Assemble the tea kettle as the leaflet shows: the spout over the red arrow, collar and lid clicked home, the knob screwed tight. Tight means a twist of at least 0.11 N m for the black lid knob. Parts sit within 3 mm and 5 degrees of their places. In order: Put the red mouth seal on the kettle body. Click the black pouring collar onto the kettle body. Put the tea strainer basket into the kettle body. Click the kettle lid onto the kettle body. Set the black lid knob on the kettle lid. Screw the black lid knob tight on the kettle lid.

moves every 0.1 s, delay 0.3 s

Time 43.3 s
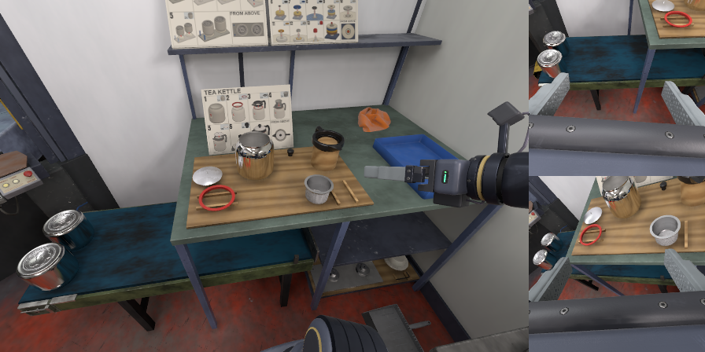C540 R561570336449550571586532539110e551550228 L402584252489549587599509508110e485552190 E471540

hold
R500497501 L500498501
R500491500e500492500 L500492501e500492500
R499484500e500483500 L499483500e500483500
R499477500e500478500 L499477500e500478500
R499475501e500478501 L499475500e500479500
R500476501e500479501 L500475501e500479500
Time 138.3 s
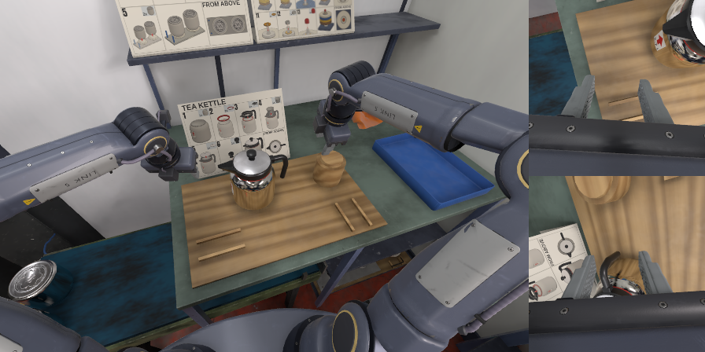C548 R546608380499594534516533407050e580543290 L449616356500591541600500500051e400553272 E490548

hold
hold
hold
R499499499
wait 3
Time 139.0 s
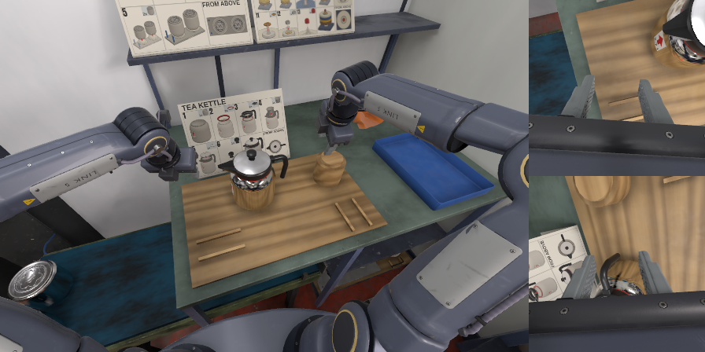C548 R547608380499594534516533407050e580543289 L449616356500591541600500500051e400553272 E490548

hold
hold
hold
hold
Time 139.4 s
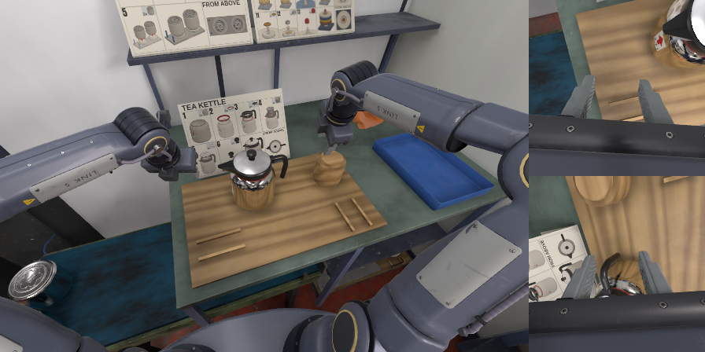C548 R546608380499594534516533407050e580543289 L449616356500591541600500500051e400553272 E490548

hold
hold
hold
hold
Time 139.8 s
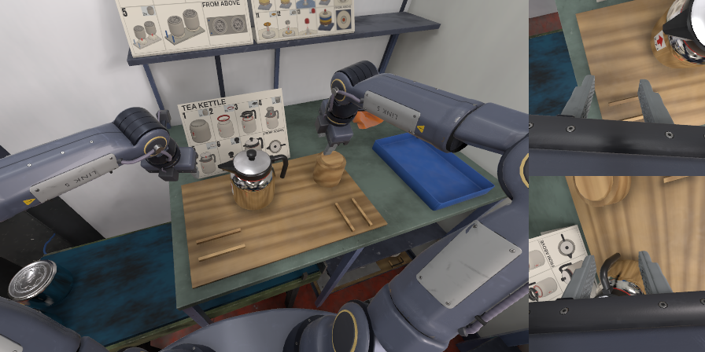C548 R546608380499594534516533407050e580543289 L449616356500591541600500500051e400553272 E490548

done
